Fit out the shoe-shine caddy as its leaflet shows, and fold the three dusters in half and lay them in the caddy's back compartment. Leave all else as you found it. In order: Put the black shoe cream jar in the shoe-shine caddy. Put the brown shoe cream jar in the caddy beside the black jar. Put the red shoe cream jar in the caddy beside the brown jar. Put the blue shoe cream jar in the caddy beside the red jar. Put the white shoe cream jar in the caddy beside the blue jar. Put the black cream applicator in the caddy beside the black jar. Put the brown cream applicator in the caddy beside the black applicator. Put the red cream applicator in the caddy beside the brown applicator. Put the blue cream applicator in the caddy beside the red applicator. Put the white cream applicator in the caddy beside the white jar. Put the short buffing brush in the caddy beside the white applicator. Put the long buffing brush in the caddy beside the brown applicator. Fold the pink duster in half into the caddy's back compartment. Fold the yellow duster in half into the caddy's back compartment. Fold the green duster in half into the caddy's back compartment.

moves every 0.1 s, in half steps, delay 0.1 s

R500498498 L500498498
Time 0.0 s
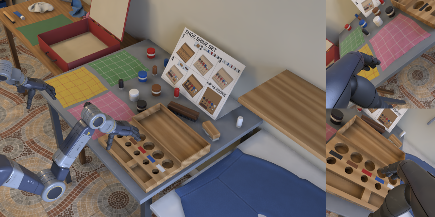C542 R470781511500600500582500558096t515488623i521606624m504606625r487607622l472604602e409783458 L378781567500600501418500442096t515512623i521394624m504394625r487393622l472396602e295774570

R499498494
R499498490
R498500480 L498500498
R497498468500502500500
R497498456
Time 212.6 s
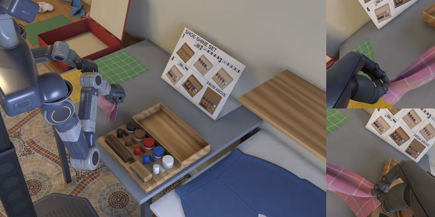C542 R457783573496599510579497562000t514547620i524543623m506558623r490543556l478541551e437785493 L427783610505600497423502437000t516461623i523448625m506449624r490457556l478459551e337766620

R500470498 L502470500t500486495m499506497
R500476498 L502476498i498509497
R502482500 L500480498m499506497
R502488498 L500486498m500506497
R500492498 L500492498t500485494i498509496m500506497
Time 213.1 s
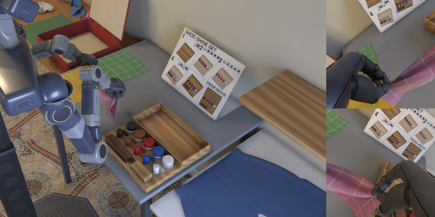C542 R457775573496599510579497562000t514547620i524543623m506558623r490543556l478541551e443782499 L428776610505600497423502437000t517461624i524449626m505451624r490457556l478459551e343765623

hold
hold
hold
hold
hold
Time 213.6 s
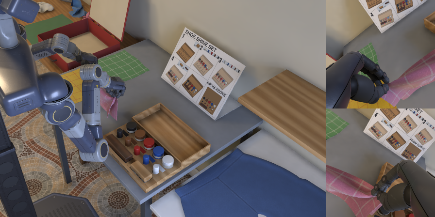C542 R458775573496599510579498562000t514547620i524543623m506558623r490543556l478541551e444782499 L428775610505600497423502437000t517461623i524449625m506451624r490457556l478459551e343764624

hold
hold
hold
hold
hold
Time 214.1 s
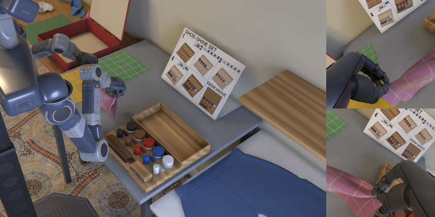C542 R458775573496599510579498562000t514547620i524543623m506558623r490543556l478541551e444782499 L428775610505600497423502437000t517461623i524449625m506451624r490457556l478459551e343764624

hold
hold
hold
hold
hold
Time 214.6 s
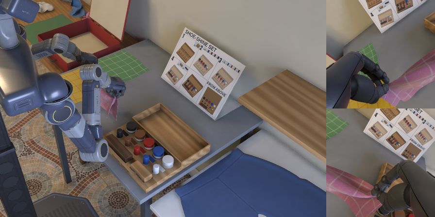C542 R458775573496599510579498562000t514547620i524543623m506558623r490543556l478541551e444782499 L428775610505600497423502437000t517461623i524449625m506451624r490457556l478459551e343764624

hold
hold
hold
hold
hold
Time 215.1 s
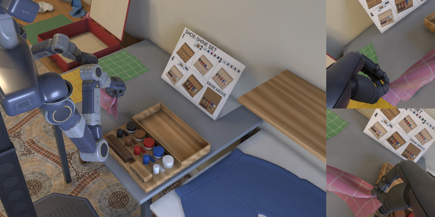C542 R458775573496599510579498562000t514547620i524543623m506558623r490543556l478541551e444782499 L428775610505600497423502437000t517461623i524449625m506451624r490457556l478459551e343764624

R502498498 L500498498
R504496498 L502496500
R508492499 L508492499
R510490501 L512490501
R514488503 L516488502
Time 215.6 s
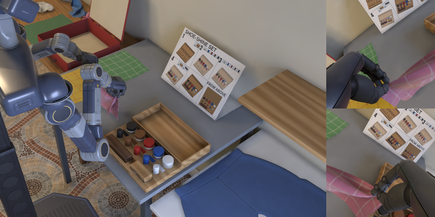C542 R459774573496599510579497562000t514547620i524543623m506558623r490543556l478541551e445781500 L429774610505600497423502437000t517461623i524449625m506451624r490457556l478459551e345764624

R520484502 L518484502
R526482501e527488507 L524482499
R528484497 L530484497
R533488490 L535486490
R540490482 L538490482
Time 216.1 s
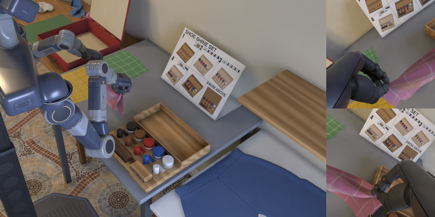C542 R465770574496599510579498562000t514547620i524543623m506558623r490543556l478541551e450779502 L435771611505600497423502437000t517461623i524449625m506451624r490457556l478459551e354761629

R545494473 L544494475
R549496469 L549496469
R551498466 L551498464
R551500464 L551500464e566482501
R553500464 L551500464
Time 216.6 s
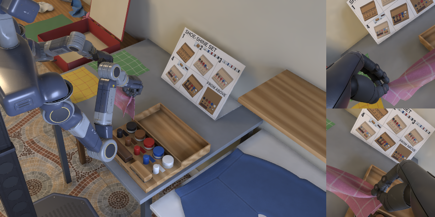C542 R476769569495599510579498562000t514547620i524543623m506558623r490543556l478541551e452779498 L446769606505600497423502437000t517461623i524449625m506451624r490457556l478459551e370758630

R553498464 L551498464
R551498464 L553498464
R551500464 L553500464
R553500464 L551500464500498500500
R553498466 L551498464e556480482
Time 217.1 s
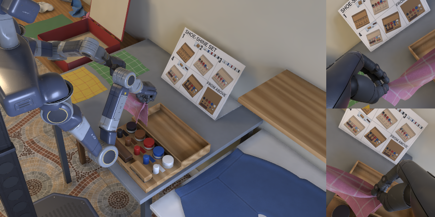C542 R492769559495599510579498562000t514547620i524543623m506558623r490543556l478541551e453779494 L462769595505600497423502437000t517461623i524449625m506451624r490457556l478459551e388754627

R551498466500498500500 L551498464e552478480
R551498466 L551498466e548482477
R551498464 L551500466e548484475
R551498464 L551500464
R551498466 L551498464
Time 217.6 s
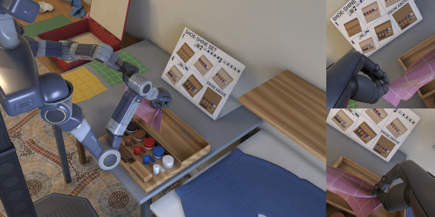C542 R507769549495599510578498563000t514547620i524543623m506558623r490543556l478541551e457777490 L477769586505600498423502436000t517461623i524449625m506451624r490457556l478459551e402749621

R551498466 L551498466
R551498466 L549498467
R551498466 L549498467
R551500466 L549500467e539476466
R549502467 L547502467
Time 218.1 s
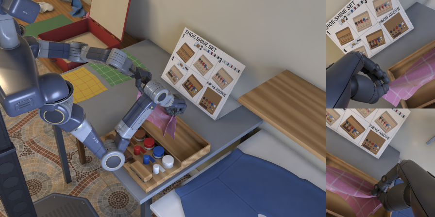C542 R521769540495599510578498563000t514547620i524543623m506558623r490543556l478541551e462774487 L491769577505600498423502436000t517461623i524449625m506451624r490457556l478459551e414745612

R541508471e512490485 L539508472
R530516479e504496485 L532518479
R517528488500500498500 L519528488
R506538495 L506538495
R500540500 L498540500
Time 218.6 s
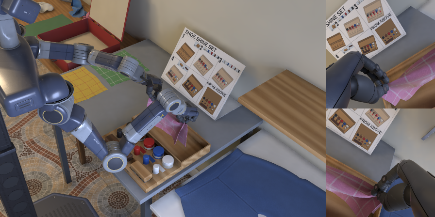C542 R532773533495599510578498563000t514547620i524543623m506558623r490543556l478541551e464773484 L502773570505600498423502436000t517461623i524449625m506451624r490457556l478459551e420742604

R498536500 L496538500
R496532500 L496532500
R496528500 L498528500
R498522500 L498522500
R498516500 L496516500
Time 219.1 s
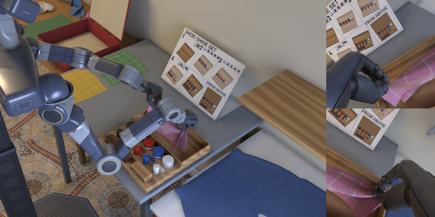C542 R532783533495599510578498563000t514547620i524543623m506558623r490543556l478541551e458777484 L502783570505600498423502436000t517461623i524449625m506451624r490457556l478459551e418747603

R496510500 L496510500
R496504500 L496506502500498500500
R498500500
hold
hold
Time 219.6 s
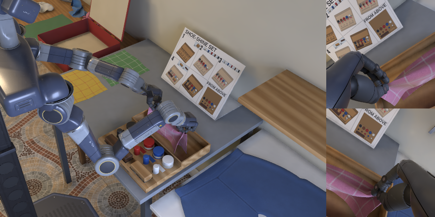C542 R533786533496599510578497562000t514547620i524543623m506558623r490543556l478541551e457777484 L502786570505600498424503436000t517461623i524449625m506451624r490457556l478459551e418748603

hold
hold
hold
R494496503 L496498502
hold
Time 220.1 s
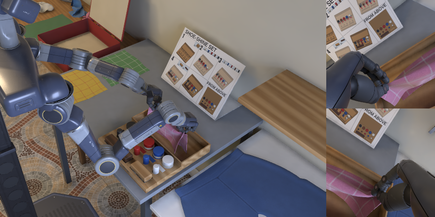C542 R533786533496599510578497562000t514547620i524543623m506558623r490543556l478541551e457777484 L502786570505600498424503435000t517461623i524449625m506451624r490457556l478459551e418748603

L496498500
hold
hold
hold
hold
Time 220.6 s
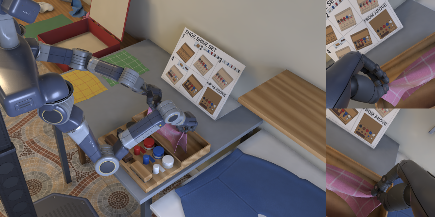C542 R532786533496599510578497563000t514547620i524543623m506558623r490543556l478541551e457777484 L502786570505600498424503435000t517461623i524449625m506451624r490457556l478459551e418748603

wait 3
R496498500 L496498500
R494498499 L494498499
R492498497 L492498497
R491498495 L489498495
R489498493 L487498493e500496504
R485498490 L487498491
